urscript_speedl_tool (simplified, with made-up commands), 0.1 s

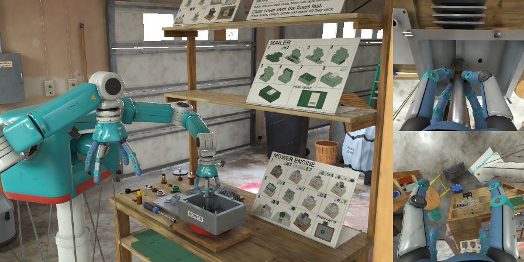R -220 307 981, 1 100 1, 32 -1 95, 126, tips 0 -73 123, 72 0 123, 0 72 123, -72 0 123. L 32 585 1523, 0 100 0, 100 0 -7, 23, tips 0 17 122, 19 0 122, 0 -19 123, -19 0 123. Base. Camera 751, 0 21 98, 100 2 0

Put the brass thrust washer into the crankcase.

right: speedl(in_tool([0.000, 0.000, 0.000, 0.00, 0.00, 0.00]), a=5)
right: rq_move(0)
right: set_thumb([0.000, 0.000, 0.000])
right: set_index([0.000, 0.000, 0.000])
right: set_middle([0.000, 0.000, 0.000])
right: set_ring([0.000, 0.000, 0.000])
left: speedl(in_tool([0.000, 0.000, 0.000, 0.00, 0.00, 0.00]), a=5)
left: rq_move(239)
left: set_thumb([0.000, 0.000, 0.000])
left: set_index([0.000, 0.000, 0.000])
left: set_middle([0.000, 0.000, 0.000])
left: set_ring([0.000, 0.000, 0.000])
set_base([0.000, 0.000, 0.00])
